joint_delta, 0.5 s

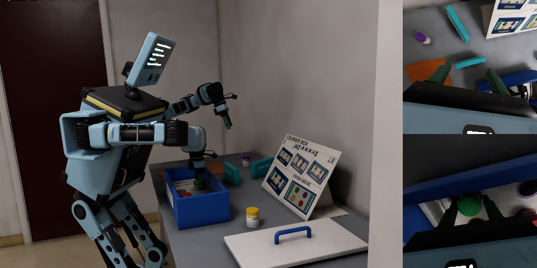R joints 115 -11 -108 93 88 -72 70, 338 131 77, 1 0 -100, 58 -82 0, 58. L joints 133 84 -85 126 89 -95 53, 419 409 310, 33 6 -94, 19 -98 1, 80. Torso joints 417. Base. Camera 898 -1176 591, -37 91 -19, 93 36 -6

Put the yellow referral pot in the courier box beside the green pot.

R530513539517529469495500 B500500500
